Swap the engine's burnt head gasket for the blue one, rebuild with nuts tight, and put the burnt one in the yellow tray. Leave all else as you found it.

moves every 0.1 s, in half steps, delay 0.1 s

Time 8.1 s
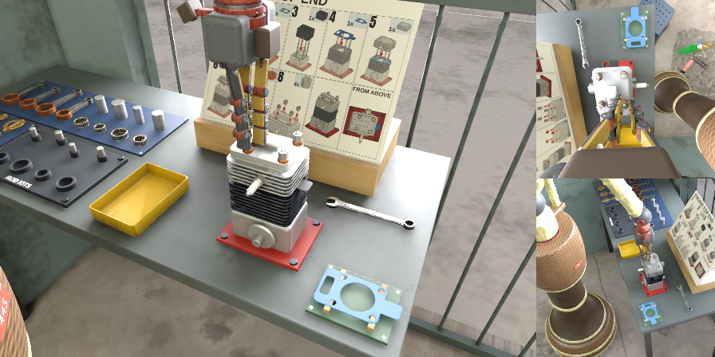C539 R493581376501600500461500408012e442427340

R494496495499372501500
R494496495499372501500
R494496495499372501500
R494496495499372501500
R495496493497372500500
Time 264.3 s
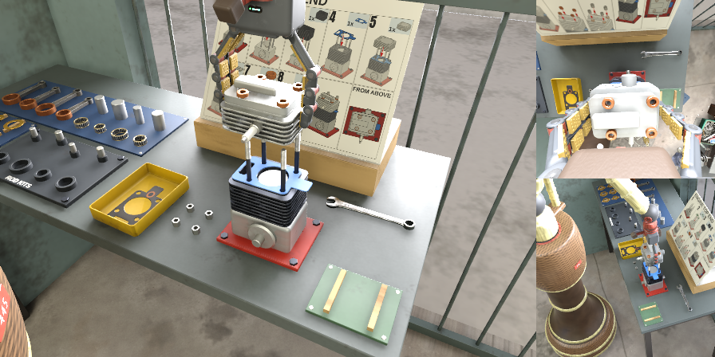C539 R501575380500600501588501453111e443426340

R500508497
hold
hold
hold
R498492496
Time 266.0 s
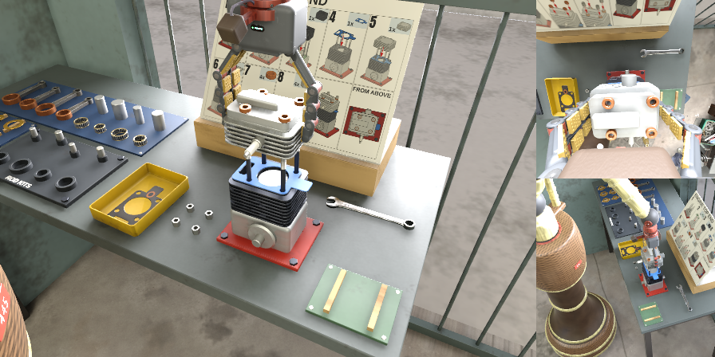C539 R501580380500600500588500453111e445429341

hold
R499502499
R500514497
R500524497
R500524497
R497520497
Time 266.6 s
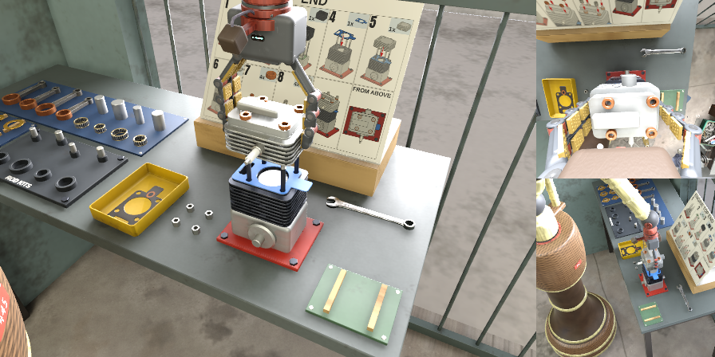C539 R501584380500600500588500453111e447432342

R497514497
R499506499
R499504499
R500504497
R500504497
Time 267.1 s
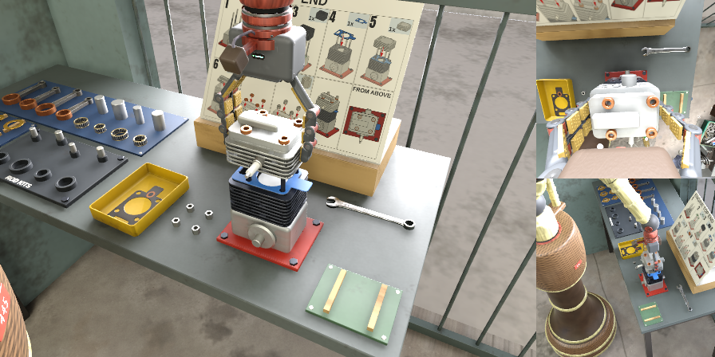C539 R501589380500600500588500453111e449435344

R500502497
R499502499
R497502497
R497504497
R499504499
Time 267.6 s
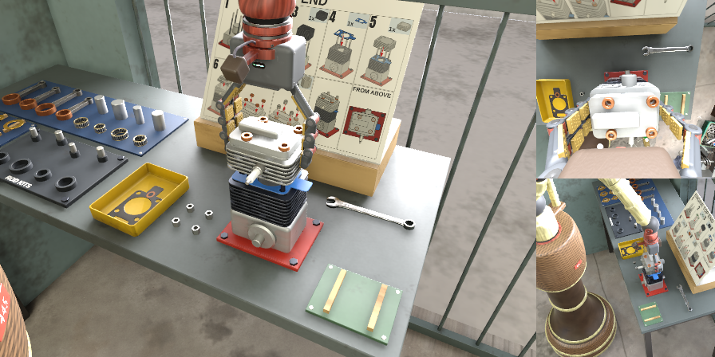C539 R501592380500600500588500453111e450437344

R499504499
hold
hold
hold
hold
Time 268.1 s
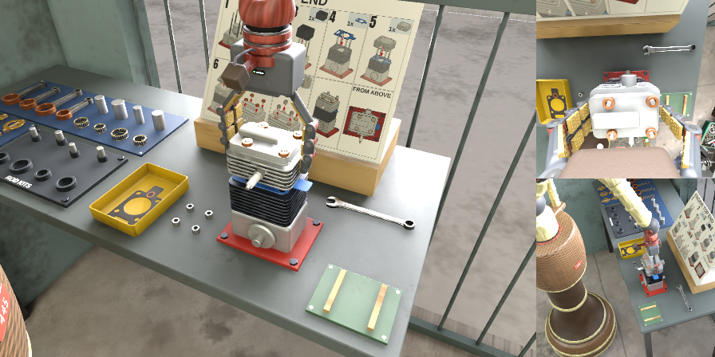C539 R501594380500600500588500453111e451438345

hold
R500494497
R500496497
R500500497
R497502497
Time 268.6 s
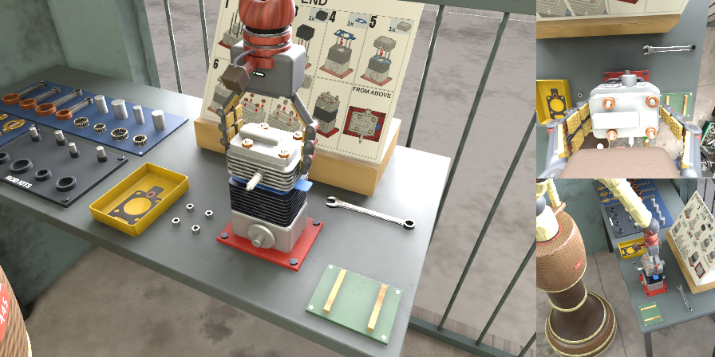C539 R501595380500600500588500453111e451439345

R499502499
R499502499
R500500497
R500500497
R499500499
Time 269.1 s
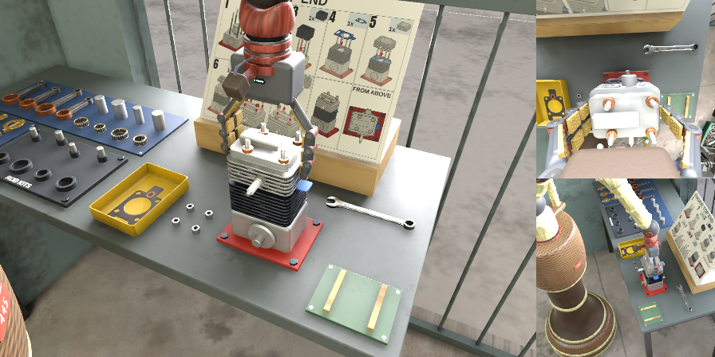C539 R501597380500600500588500453111e452440346

hold
hold
R500492497500500500500
hold
hold
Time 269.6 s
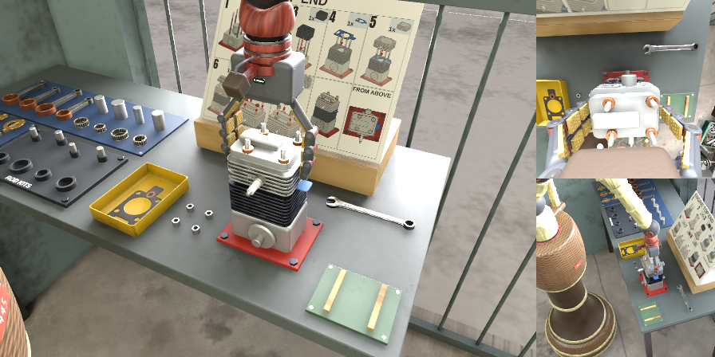C539 R501597380500600499588500453111e452441346

hold
R498492496
hold
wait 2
R497496497500500500515
hold
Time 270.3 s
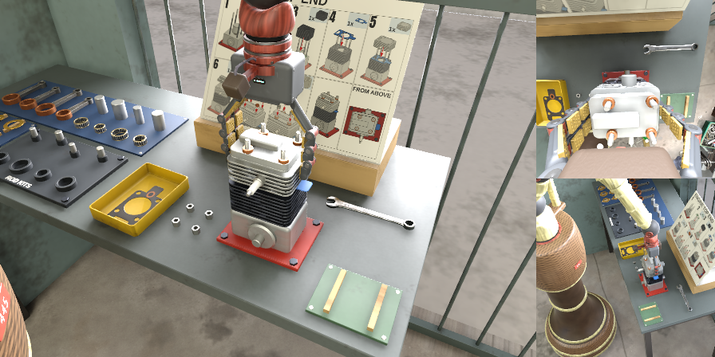C539 R501597380500600499588500453111e452440346

hold
hold
hold
hold
hold
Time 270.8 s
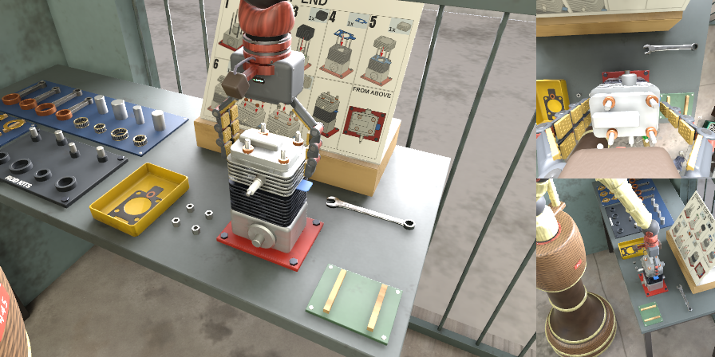C539 R501597380500600499588500453126e452440346

hold
R500494497
R499480499
R499460499
R499426499
R498398496
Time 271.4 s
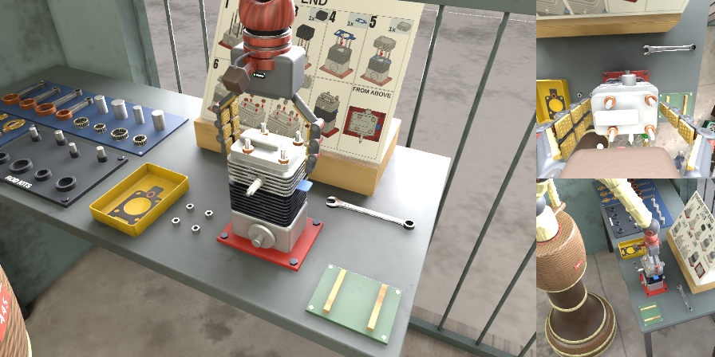C539 R501594380500600499588500453126e451438345

R497386497
R494394497
R483422498
R473450500501502501460
R460478499500502503460
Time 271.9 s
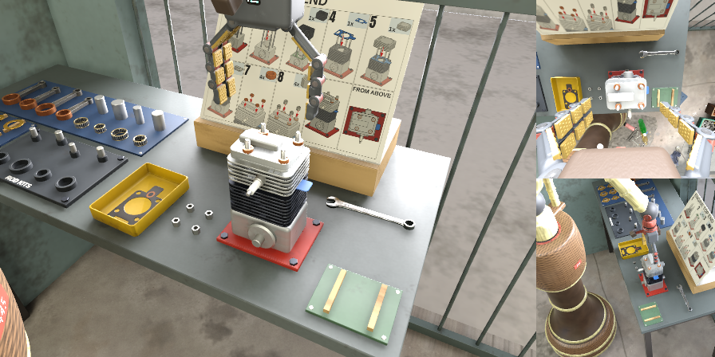C539 R500570380501600500588499453126e441424338

R456490500499500501460
R453496498
R452496499500500500460
R453496498501500501460
R455496499501500501460
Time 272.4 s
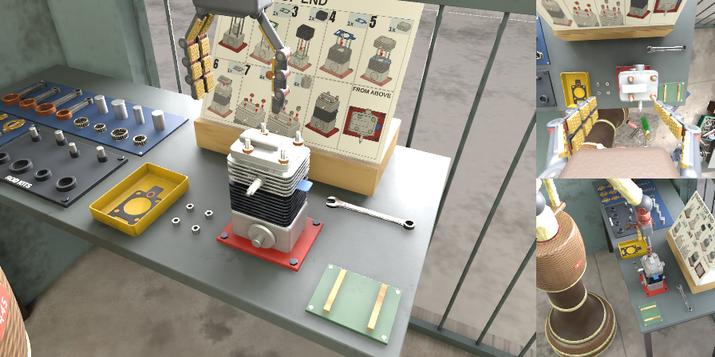C539 R490568380500600499588500453106e434420337

R455496499500500500460
R455498499500500500460
R455498499500500500460
R455498499501500501460
R455498499
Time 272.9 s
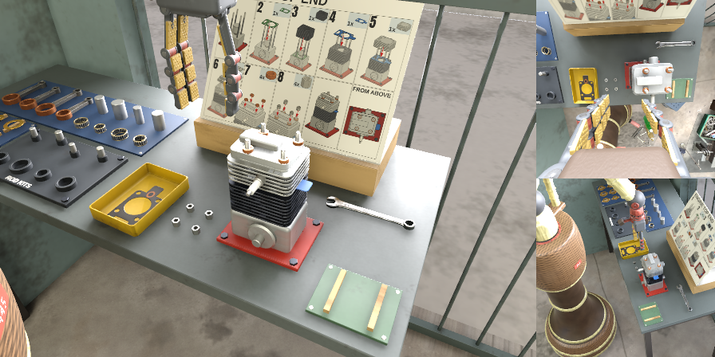C539 R479568381500600500588499453060e428417337

R455504499
R460520499
R466540499
R480572498
R491600498
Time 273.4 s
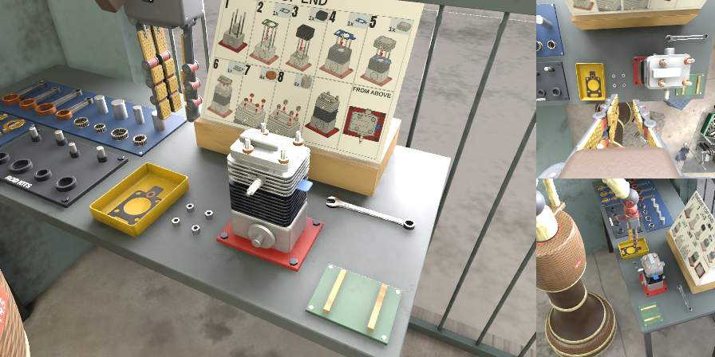C539 R468572381500600500588500453029e425417339

R496624496
R498630496
R498634496
R498628496
R496612496
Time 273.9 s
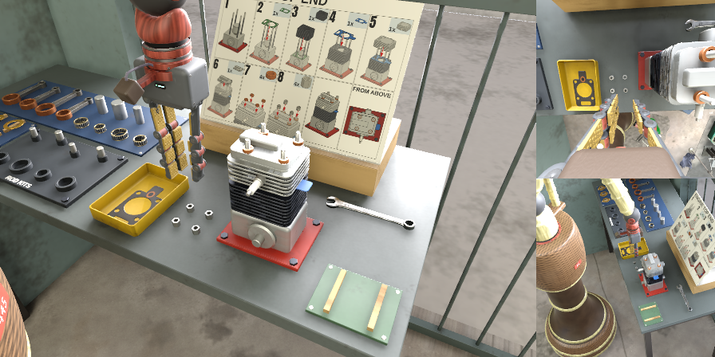C539 R468603381499600499588501453029e438437352

R497588497
R498560496
R500536497
R500516497
hold
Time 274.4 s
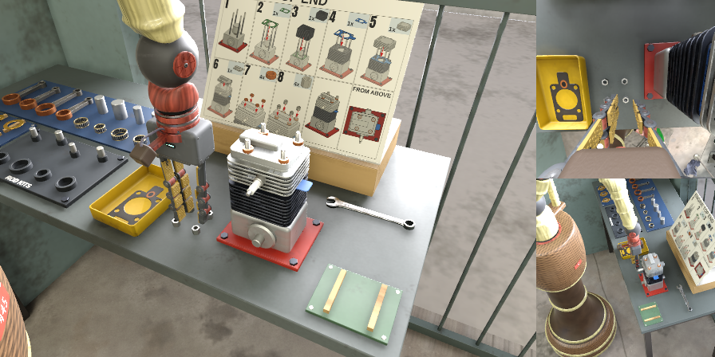C539 R467624381499600500588500453029e446454359

hold
hold
hold
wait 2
R500512497500494500494
R498526496500490500500
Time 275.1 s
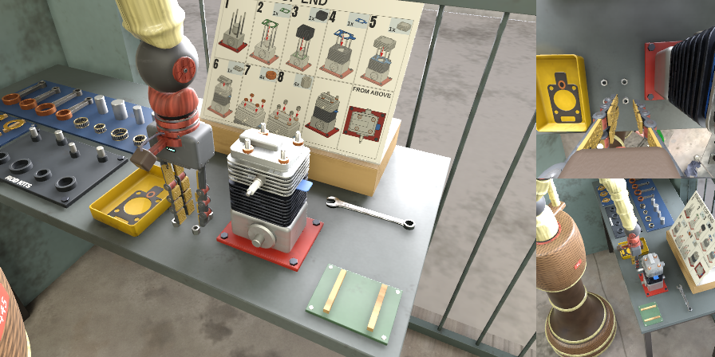C539 R467625381500600500588500453029e446455360

R497534497500490500500
R499528499
R499514499
hold
hold
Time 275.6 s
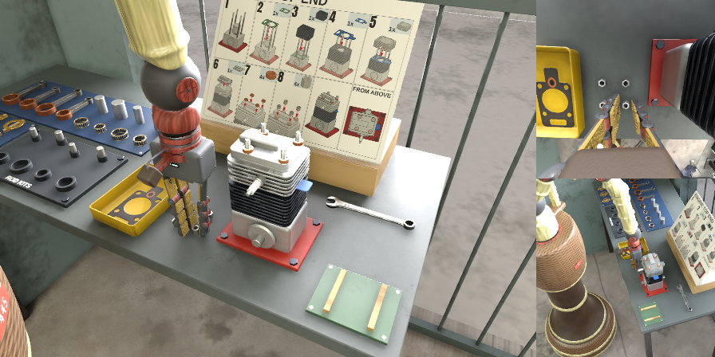C539 R467632381500600500591500458023e448461362

R500496497500500500484
hold
R499498499
hold
hold
